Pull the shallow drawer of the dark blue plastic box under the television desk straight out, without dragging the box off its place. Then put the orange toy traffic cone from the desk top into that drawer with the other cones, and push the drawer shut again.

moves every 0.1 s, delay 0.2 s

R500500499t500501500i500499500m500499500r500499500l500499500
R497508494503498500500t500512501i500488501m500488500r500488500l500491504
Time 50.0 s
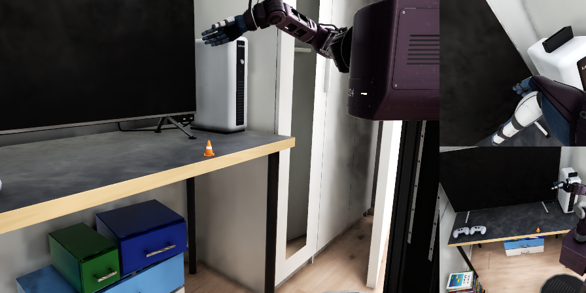C512 R493468507412529463465514593081t513490603i518589604m503590605r489590602l476588586e594475533

R492520487508495501500t500511501i500486501
R487532480513492502500t500514501i500487501m500488500r500489500l500493504
R485540475515490502500t500512500i500489500m500488500r500489500l501486503
R484543472517488502500t500512500i500489500m500488500r500488500l501483502
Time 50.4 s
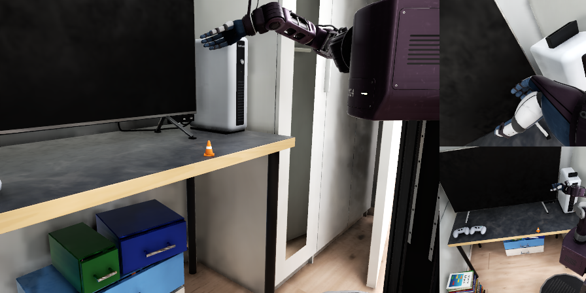C512 R491475503414531460460505591063t513501605i518575606m503578605r490578602l476580590e593475534

R483544472517488502500t500511500i500490500m500488500r500488500
R483544472517489502500t500504500i500499500m500499500r500494500l500497500
R484544472517489502500t501517497i500492499m500496499r500494500l500499500
R487544471518489503500t500503500i500496500m500495500l500499500
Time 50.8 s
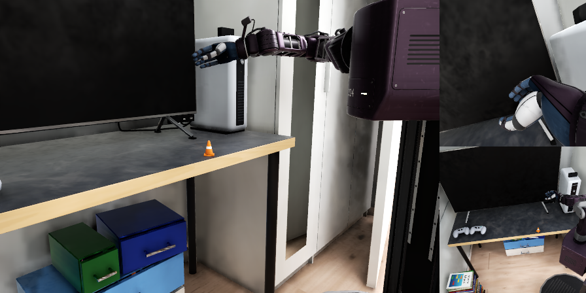C512 R485493492419538455446483582038t513514605i518564606m503565605r490565602l477564592e584481535

R490544470519490503500t500502500m500495500
R494543467519491503500t500503500i500497500m500499500
R499543465519492503500t500498500i500500499m500499500
R505543462519493504500i500501500
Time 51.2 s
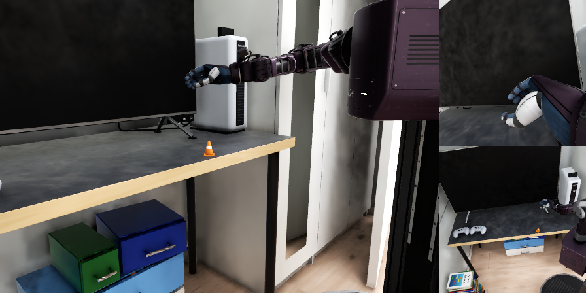C512 R481511480424546455437461567029t513520604i518560606m503562605r490561602l477563592e573491534

R511541460520495504500
R517539458520497504500
R522537458519498505500
R527535457518499505500
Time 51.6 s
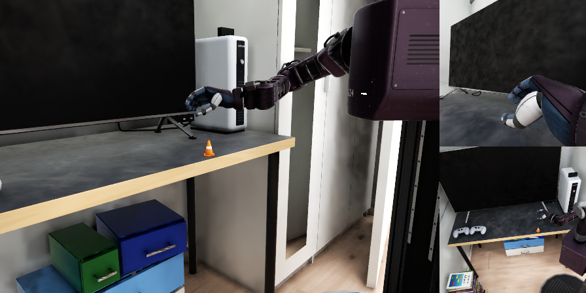C512 R485528465424553463435442549030t513518604i518561606m503561605r490561602l477563592e563507529

R531532457517501505500e499560470
R533529459516502505500e514565465
R533526463515502505500e526562463
R528521468513502505500e528548466
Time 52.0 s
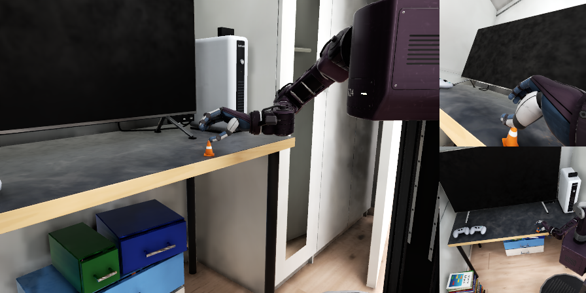C512 R497541449420555476440427533030t513518604i518561606m503561605r490561602l477563592e562530517

R523518472511501504500e529538470
R515512481507501503500e524524478
R508507491504500501500e516512489
Re508504496
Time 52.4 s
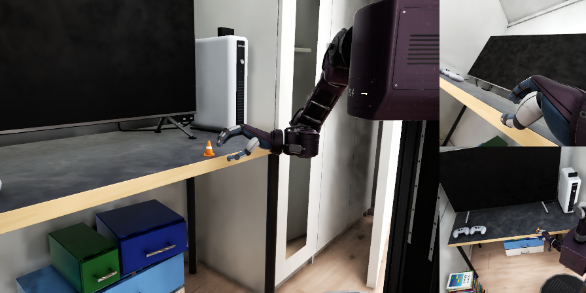C512 R507548438416553486446419523030t513518604i518561606m503561605r490561602l477563592e573547505

R500501499
hold
hold
hold
hold
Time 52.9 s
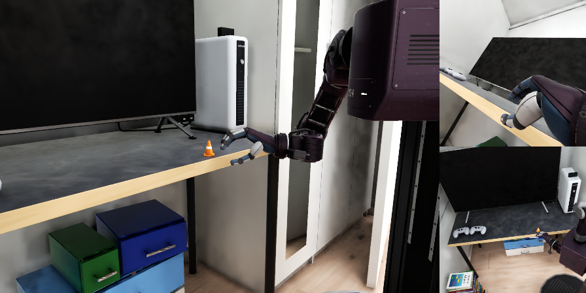C512 R507549438416553487445419522030t513518604i518561606m503561605r490561602l477563592e576548504

R500501499
R500504499e500504500
R500509499e500509500
R500513499e500514500
R500517499e500518500
R500522499e500521500
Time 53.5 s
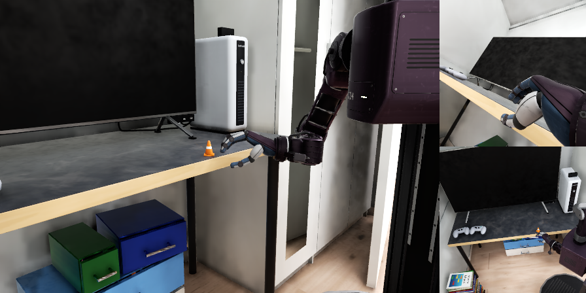C512 R507552438416553487445419522030t513518604i518561606m503561605r490561602l477563592e576551504

R500526500e501523500
R500528500e501523500
R500526500e501523500
R500524499e500523500
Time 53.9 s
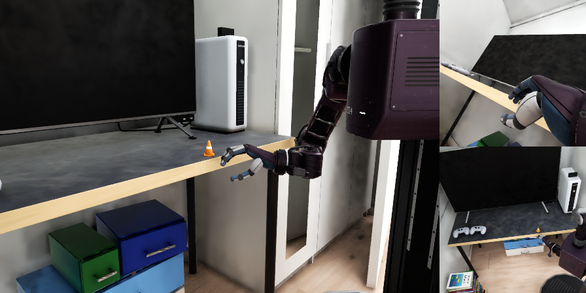C512 R507562438416553487446419522030t513518604i518561606m503561605r490561602l477563592e576560504

R500522499e500523500
R500522499e500523500
R500523499e500523500
R500524499e500523500
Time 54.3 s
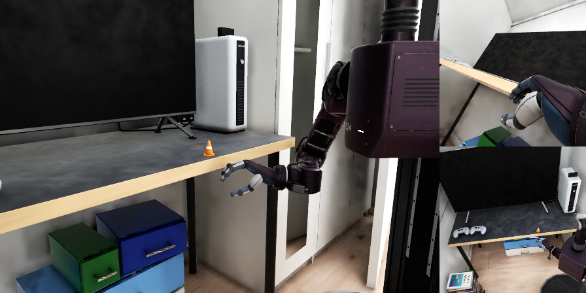C512 R507572438416553487446419522030t513518604i518561606m503561605r490561602l477563592e576569504

R500523500e500523500
R499522500e500523500
R500523500e500523500
R500523499e500523500
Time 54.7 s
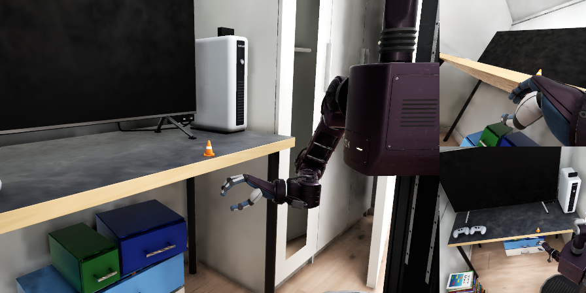C512 R507581438416553487446419522030t513518604i518561606m503561605r490561602l477563592e576578504

R500523499e500523500
R500524499e500523500
R500523500e500523500
R500522500e500523500
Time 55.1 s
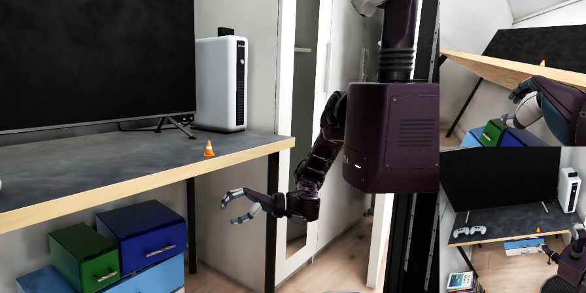C512 R507591438416553487445419522030t513518604i518561606m503561605r490561602l477563592e576588504

R500522499e500523500
R500523499e500523500
R500524499e500523500
R500523500e500523500
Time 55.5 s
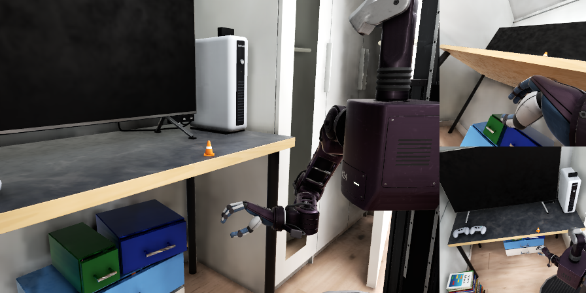C512 R507600438416553487445419522030t513518604i518561606m503561605r490561602l477563592e576597504

R500524500e500523500
R500523500e500523500
R500523499e500523500
R500522499e499523500
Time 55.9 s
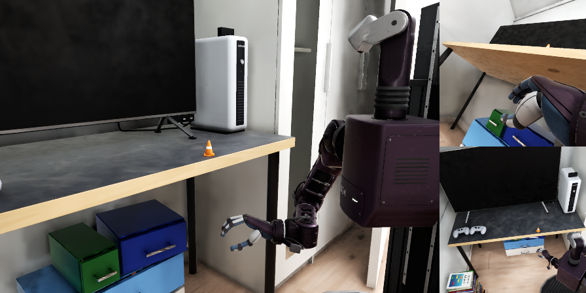C512 R507609438416553487446419522030t513518604i518561606m503561605r490561602l477563592e576606504

R500521499e499523500
R499518500e499523500
R499514500e499519500
R500509500e499512500
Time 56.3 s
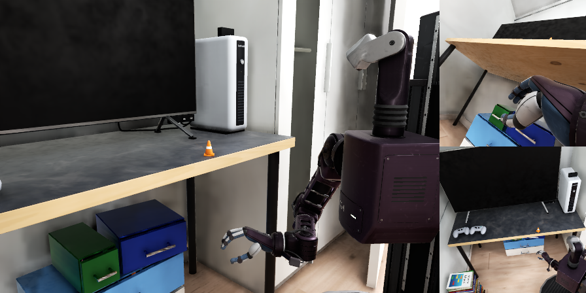C512 R507618438416553487445419522030t513518604i518561606m503561605r490561602l477563592e576616504

R500504499
R500502499
hold
hold
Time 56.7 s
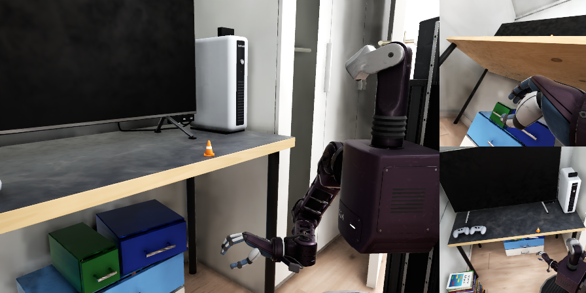C512 R507620438416553487446419522030t513518604i518561606m503561605r490561602l477563592e576619504

hold
R491503511502505499500e505502499
R482507523503510497500e511504496
R475510532505514495500e514507492
R471511537506516494500e514511487
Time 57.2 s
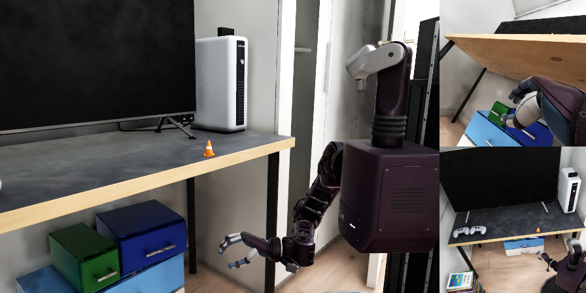C512 R504621442416554493446419524030t513518604i518561606m503561605r490561602l477563592e577619504

R469511540506517494500e512514482
R469511540506517494500e509516477
R469511540507517494500e505517471
R469511539507516495500e496514474
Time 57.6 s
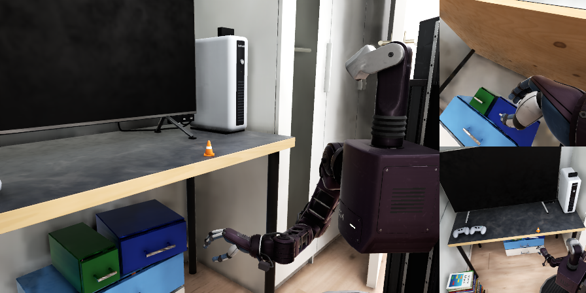C512 R492626458422561515445422530030t513518604i518561606m503561605r490561602l477563592e582624497

R472510536506515495500e489510479
R475509531505513495500e486508480
R480507525504511496500e486506483
R484506519503509497500
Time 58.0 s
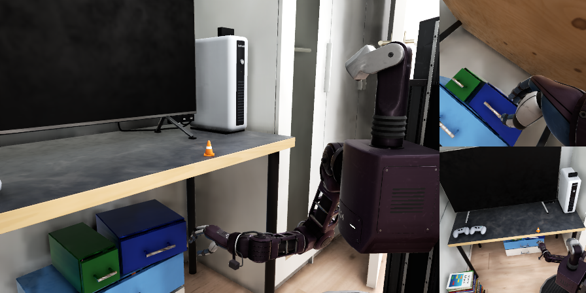C512 R480630473432564536446423534030t513518604i518561606m503561605r490561602l477563592e579629488

R491503512
R495501505501502500500
R499500501501501500500
hold
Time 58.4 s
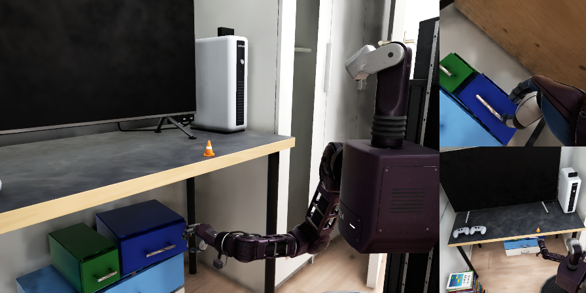C512 R476632479436564543447423536030t513518604i518561606m503561605r490561602l477563592e576630485

hold
hold
R488505504500501501500
R476511509501503501500
R468516513501504502500
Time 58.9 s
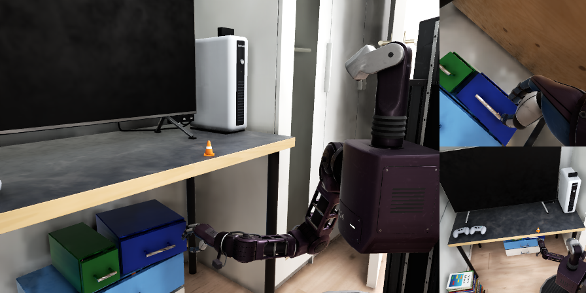C512 R476632479437564544447423536030t513518604i518561606m503561605r490561602l477563592e574630485

R467517514502505502500
R467516514501505502500
R469515513501504501500
R473516513501503501500
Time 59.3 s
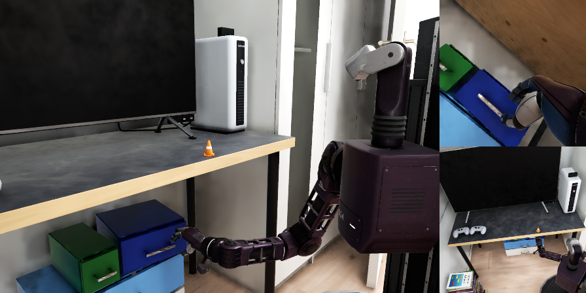C512 R463638484438562549452421538030t513518604i518561606m503561605r490561602l477563592e563629480

R478515513501502501500
R482513512
R486511510
R490510508
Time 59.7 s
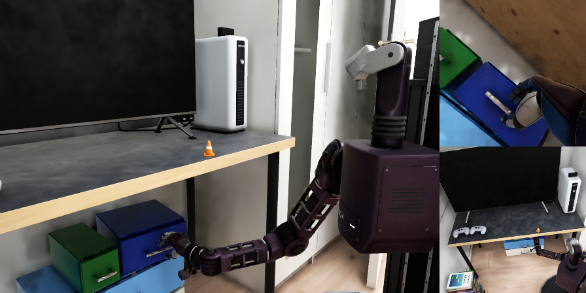C512 R451645490439560552454420539030t513518604i518561606m503561605r490561602l477563592e554626477

R493507507
R496504504
hold
hold
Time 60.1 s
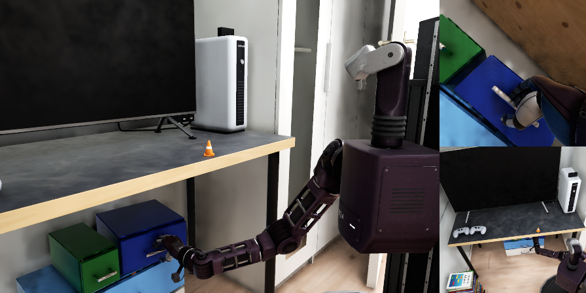C512 R448648493439560552454420539030t513518604i518561606m503561605r490561602l477563592e550624476

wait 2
R500500500t500504500i500494500m500495500r500495500l500495500
R500502500
Ri500494500m500495500r500494500l500495500
R500502499t500503501i500494500m500495500r500494500l500495500
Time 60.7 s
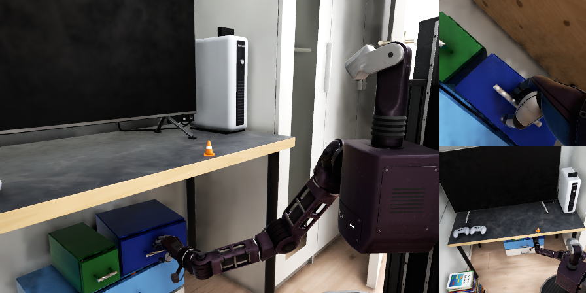C512 R448649493439560552454420539024t513520604i518557606m503557605r490558602l477559592e550624476

R500502499t500503500i500494500m500495500r500494500l500495500
R500502500t500504500i500494500m500495500r500494500l500495500
R500502500t500505500i500493500m500495500r500494500l500495500
R500502500i500498499m500495500r500494500l500495500
